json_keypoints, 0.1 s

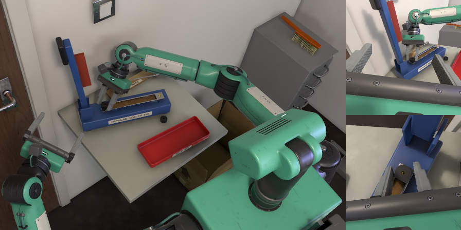R 686 106 93, -24 53 -81, 91 41 0, 36. L 527 315 293, 67 -74 -7, -72 -62 -30, 110. Base. Camera -93 466 1216, 45 -40 -80, -53 -84 12
{"right": {"points": [714.9, 41.8, 190.2, 660.7, 94.0, 92.5, 712.0, 117.1, 92.6]}, "left": {"points": [447.4, 404.4, 301.1, 480.3, 275.0, 273.0, 574.3, 355.6, 312.6]}, "base": [0.0, 0.0, 0.000]}

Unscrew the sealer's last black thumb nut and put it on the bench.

{"right": {"points": [688.4, 34.5, 189.6, 655.1, 103.4, 92.0, 717.3, 105.4, 92.1]}, "left": {"points": [447.4, 403.2, 301.6, 480.3, 273.9, 273.2, 574.3, 354.4, 313.0]}, "base": [0.1, 0.1, 0.000]}
